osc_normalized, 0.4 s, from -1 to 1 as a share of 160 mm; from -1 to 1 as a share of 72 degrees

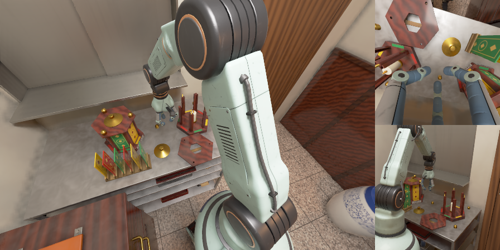R 478 -8 211, -3 -1 -100, 52 86 -2, 30, tips 0 -24 147, 19 11 146, -20 12 146. Base. Head -34 51. Camera 32 168 756, 52 -35 -78, -56 -83 0

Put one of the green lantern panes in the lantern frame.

[-0.135, 0.582, -0.044, 0.003, -0.008, 0.104, 0.80, 0.000, 0.040, -0.010, -0.040, -0.024, -0.012, 0.041, -0.025, -0.012, 0.000, 0.000, 0.000, 0.000, 0.000]
